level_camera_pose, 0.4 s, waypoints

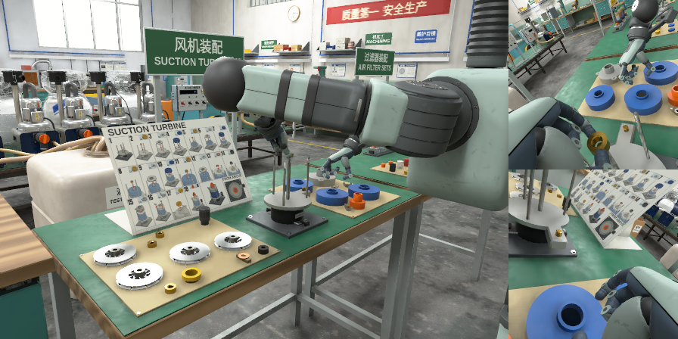R 278 349 1187, -5 91 -42, -99 0 10, 27, tips 13 12 91, 13 67 91, 5 37 62, -8 34 56. L 100 231 1004, 43 90 1, 1 1 -100, 8, tips 15 -24 90, 15 -53 92, 5 -38 53, -8 -36 47. Base. Camera 416, 0 26 97, 100 -1 0
R569587547495591458401500510027t500500500i500500500m500500500r500500500 L525558501543590501501501400008t500500500i500500500m500500500r500500500 B500500500

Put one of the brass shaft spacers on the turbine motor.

Rr500501499 L525574501542591501501501400000t501489495i502512493
